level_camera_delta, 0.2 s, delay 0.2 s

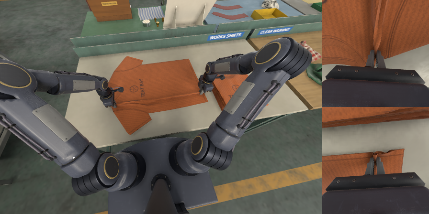R 285 658 478, -1 100 1, 18 1 -98, 6. L -307 658 371, 0 100 1, 17 1 -99, 6. Base. Camera 672, 0 88 48, 100 0 0

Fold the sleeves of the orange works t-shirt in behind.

R500496500499500500501 L499496500499499501501
